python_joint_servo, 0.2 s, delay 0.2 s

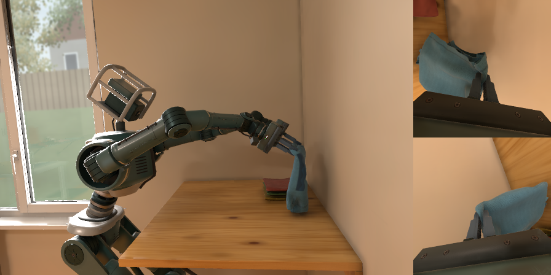R joints 118 4 -119 61 -109 60 -6, 715 -57 262, 83 -16 -54, -50 20 -84, 7. L joints 99 19 -85 59 66 -50 -52, 748 81 262, 81 -24 -53, 54 -6 84, 7. Torso joints 266. Base. Camera 579 -1209 451, -16 98 -11, 99 15 -6
right.servo_j([2.058, 0.073, -2.069, 1.070, -1.907, 1.046, -0.102])
right.gripper.move(0.007)
left.servo_j([1.735, 0.327, -1.482, 1.037, 1.146, -0.872, -0.903])
left.gripper.move(0.007)
torso.move(0.266)
base.move(0.000, 0.000, 0.000)

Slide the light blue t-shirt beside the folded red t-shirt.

right.servo_j([2.092, 0.059, -2.186, 1.239, -2.221, 1.069, 0.251])
right.gripper.move(0.006)
left.servo_j([1.659, 0.433, -1.497, 1.270, 0.703, -0.720, -0.523])
left.gripper.move(0.005)
